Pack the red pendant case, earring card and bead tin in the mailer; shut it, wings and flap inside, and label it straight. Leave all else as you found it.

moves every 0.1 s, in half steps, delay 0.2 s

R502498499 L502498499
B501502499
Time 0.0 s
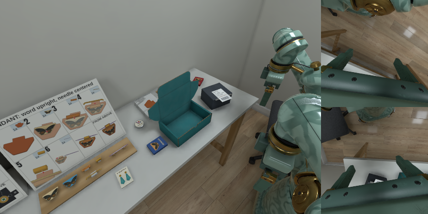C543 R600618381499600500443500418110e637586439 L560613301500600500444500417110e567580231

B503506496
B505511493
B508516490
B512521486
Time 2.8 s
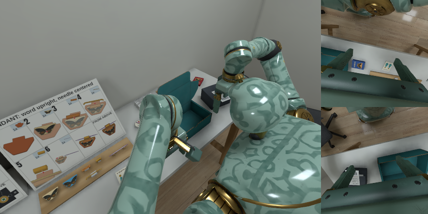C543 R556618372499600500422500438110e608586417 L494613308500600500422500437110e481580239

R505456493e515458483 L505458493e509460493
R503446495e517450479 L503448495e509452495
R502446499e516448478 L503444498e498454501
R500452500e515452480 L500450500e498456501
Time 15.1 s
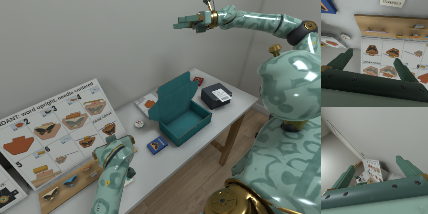C543 R510551433401494492490552585110e631569413 L440629335459567562413492451110e463611231

R516528576386540516500
R524556573386542513500e505508503
R530578561388544509500e505508503
R536594543391544504500e504504502
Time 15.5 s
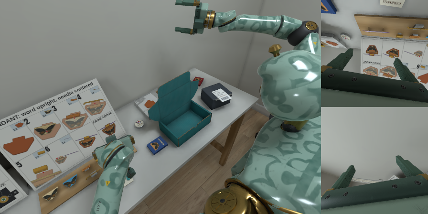C543 R512551449405489528495598521110e632569413 L440629335459567562413492451110e463611232

R545602528400546499500e503500500
R554604514411546496500e504498499
R557602501418546493500e506498498
R560594489427544491500e506498498
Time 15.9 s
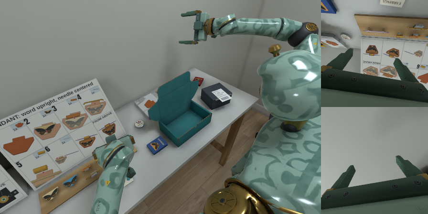C543 R519569460419518555484584448110e634571414 L440629335459567562413492451110e463611231

R559582482439540490500e503496498
R555568480450536488500e503496498
R550554479459532486500e502498499
R542542480467526487500e502498499
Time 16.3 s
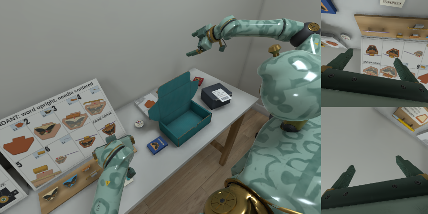C543 R531590458438553558465548419110e635571414 L440629335459567562413492451110e463611232

R533532484477518490500e502498499
R523520487485512494500e502498499
R512510493492506496500
hold
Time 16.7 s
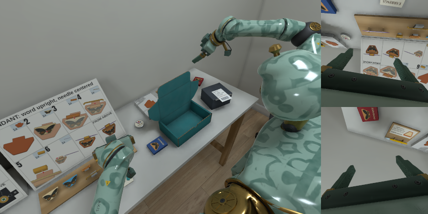C543 R540600454453571553452530418110e636571414 L440629335459567562413492451110e463611231

hold
R506522511488500491491 L508502484487498490464
R510548523476502483500 L513506467474496480500
R513572533466502476500 L518508455462494471500
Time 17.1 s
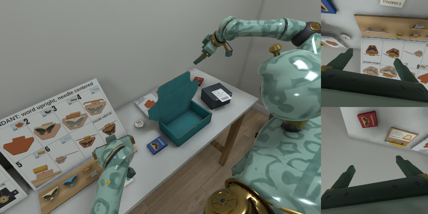C543 R541601454456573552450528418110e636570414 L440629335459567562413492451110e463611231

R517582538461502472500 L522508444454494467500
R520584538457502470500 L526506439450494465500
R520580538459502471500 L527506441450494465500
R515564532466502476500 L522504450459496471500
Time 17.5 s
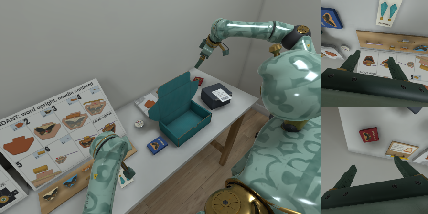C543 R544615460470589533453516413101e628575417 L443631326472587542414497449074e460613238

R512546521476502483500 L516500462470498478500
R507522509488500491500 L510498477483498488500
hold
L500500497497500500500
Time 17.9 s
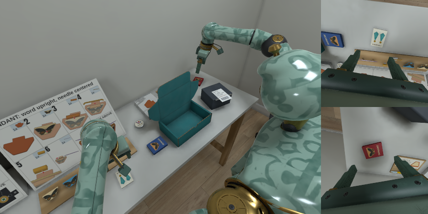C543 R547630467487599508453501412101e612583419 L448631315491598515415501447074e457611244

R500498500
hold
R500504500 L502504499
R497528502 L500530497
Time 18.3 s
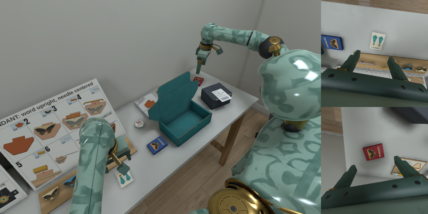C543 R548631467488599507453500412101e610583419 L448631314493599512416500446074e457610245

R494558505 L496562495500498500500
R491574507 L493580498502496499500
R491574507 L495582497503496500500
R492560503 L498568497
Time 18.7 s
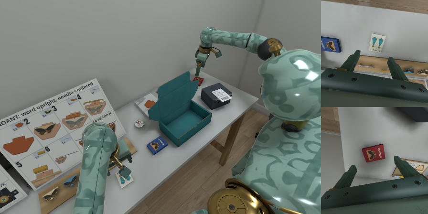C543 R547637468488599507453500412101e610587420 L448638314493599511416500446074e458612243

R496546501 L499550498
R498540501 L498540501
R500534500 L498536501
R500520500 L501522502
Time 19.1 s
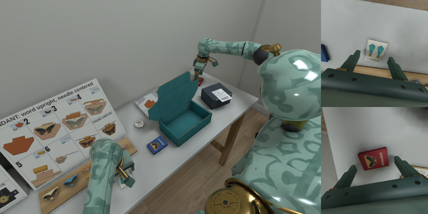C543 R545651470488599507453500412101e608594421 L447653313492599511417500444074e460615238

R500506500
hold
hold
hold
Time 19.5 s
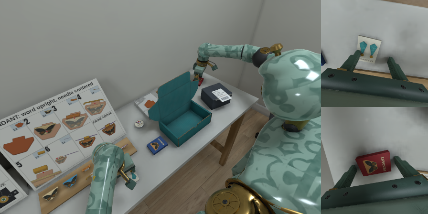C543 R545656470488599507453500412101e608596421 L447657314493599512417501444074e460616237

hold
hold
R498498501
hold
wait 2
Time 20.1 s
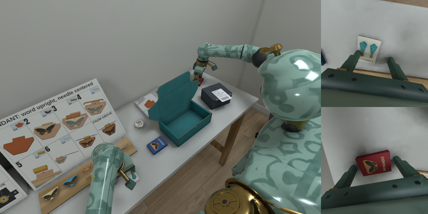C543 R545656470488599507453500412101e608596421 L447657314493599512417501444073e460616237

R500498500500500500472 L499494498
L499478498
L502464499
R503492498 L502460499
R508468494 L502468499
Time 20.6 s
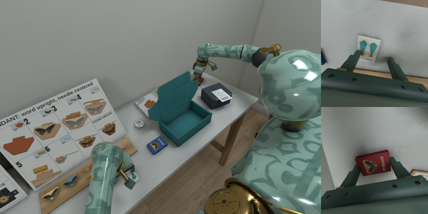C543 R545656470488599507453500412078e608597421 L447655314493599512417501444074e460616238

R513440490500500500494 L504480499
R520416480500502500500e529450495 L520496500500498500500
R526408465499504498500e538440490 L537514502
R527418441499506498500e554440488 L531526504
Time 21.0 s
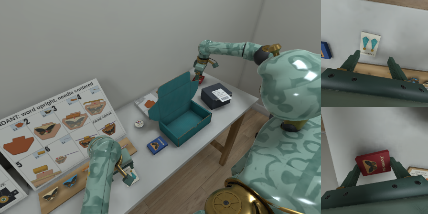C543 R546649469488599507453500412077e610593421 L447649314492599512417500444074e459615239

R527432421499510498500 L517532502
R526450406499512498500 L507534502
R525460399499512498500 L501532502
R526464393497512500500 L500520500
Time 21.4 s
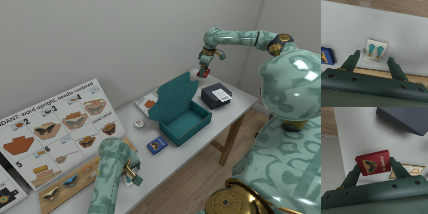C543 R551632457488599508449501414077e621581419 L452654315492599512418500443074e460615239

R523466393497512500500e540472484
R515470392499514498500e527484489
R502478392499514498500e507482489
R483488394499514498500e480474488
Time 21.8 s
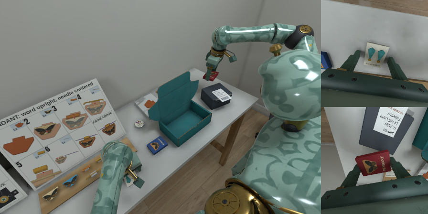C543 R556624436488599509442501419077e633573415 L452658315492599512417500444074e460616238

R463500397497514500500e454482493
R443512408497514500500e432486495
R432522416497514500500
R424526420500512500500
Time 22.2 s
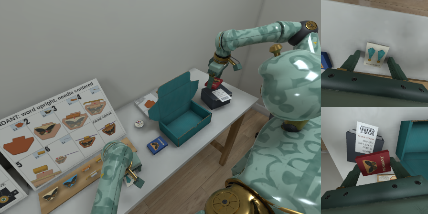C543 R552622413490599510433501425077e630569413 L452658315492599512417500444073e460616238

R422528424500512500500
R421528425498512501500
R425528427500512503500
R436522438500510503500
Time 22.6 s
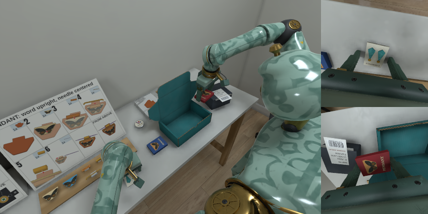C543 R537627397492599511427501432077e610565409 L452658315492599511417499444073e460616238

R451516454500508503500
R473510475
R490504490
hold
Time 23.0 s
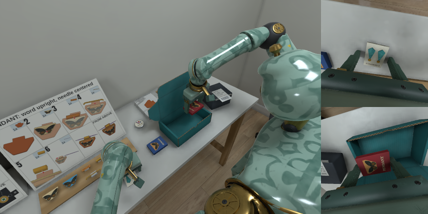C543 R523632384492599511422501438077e594564402 L452658315492599511417500444074e460616238

hold
hold
hold
R495522504 L502502499500498497472
R490546510 L502500499
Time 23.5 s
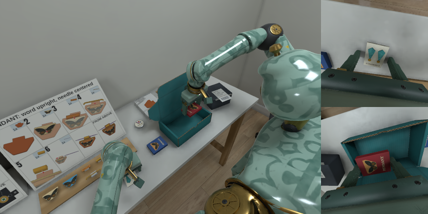C543 R522632383491599511421500438077e593564402 L452658315492599511417500444073e460616238

R488564514
R488572514 L503496500500500500500
R493564508 L506474495
R498550501 L509446488500500500493
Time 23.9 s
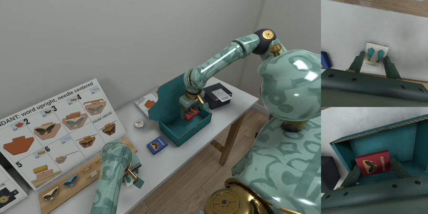C543 R520643385492599511421500438077e590569404 L452658315492599511418500443051e460616238

R503536498 L513420487
R503528498 L519408495
R502516499 L533418523497498500500
L545436554497496500500
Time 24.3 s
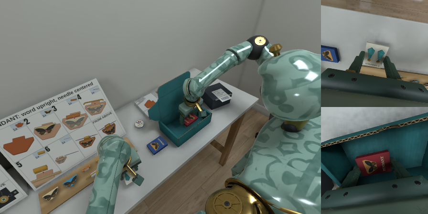C543 R519653386491599511421500438077e587576406 L455645313492599512418500443051e460613238

L552460576497496500500e469476600
L554478585500496500500e479466600
L553486588500494500500
L554488585502494499500
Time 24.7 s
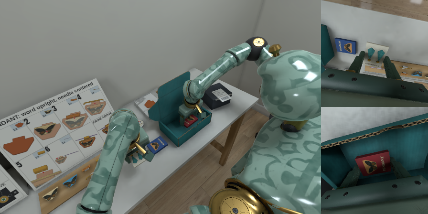C543 R519655386492599511421500438077e587577406 L464634326492599510420500441051e454610254

L545490571503496500500e500476578
L533492553503498500500
L518496526
L506498508
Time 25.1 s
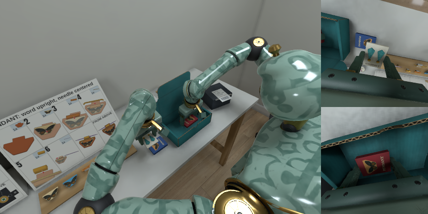C543 R519655386492599511421500438077e587577406 L473632342491599510422499438051e453604274

hold
hold
R500500500500500500512
hold
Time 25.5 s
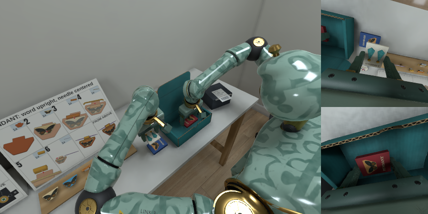C543 R519655386491599511421500438077e587577406 L475631345492599511422500437051e453602278

L500500500
R502498499
R502494499 L504498502
R503472498 L515498509
R505446496 L528500519
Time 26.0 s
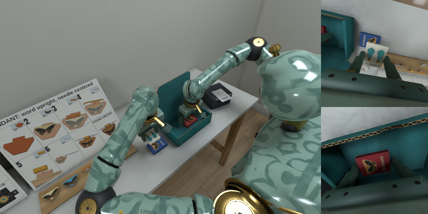C543 R519655386492599511421500438089e587577406 L475632345492599511422500438051e453603278

R508418491 L541500529
R514402489500496500500 L550500537
R532408503500478500500 L556500542
R553428519500456503500 L557498544e518494565
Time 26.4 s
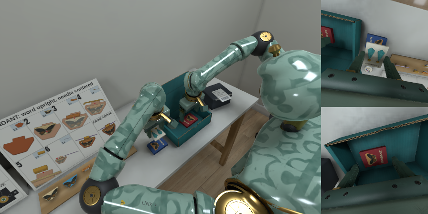C543 R520642385491599511422500438089e589571405 L481632350491599511422500437051e454601283

R566460535499442506500 L559500546
R569486543499436506500 L560500544
R565500548500434503500 L557500544
R558502551501434504500 L557500544
